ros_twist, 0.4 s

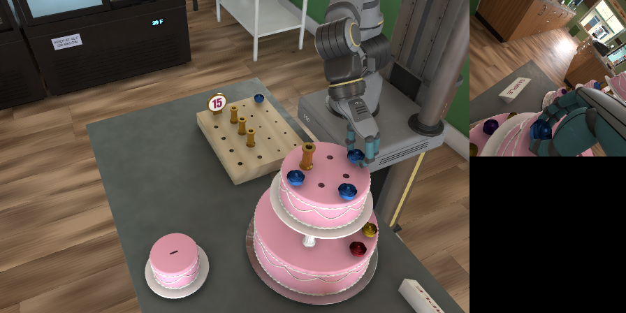R 300 292 1028, 1 0 -100, 5 100 0, 23, tips 12 21 104, 20 56 106, 6 57 105. Base. Camera 733 697 1571, -29 -65 -70, -91 42 -2

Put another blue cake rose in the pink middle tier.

twist: {linear: {x: 0.001, y: 0.001, z: 0.000}, angular: {x: 0.00, y: 0.00, z: 0.00}}
gripper: {position: 0.030}
thumb: {thumb_x: -0.004, thumb_y: -0.056, thumb_z: 0.015}
index: {index_x: 0.005, index_y: 0.035, index_z: 0.007}
middle: {middle_x: 0.000, middle_y: 0.029, middle_z: 0.007}
cmd_vel: {linear: {x: 0.000, y: 0.000}, angular: {z: 0.000}}
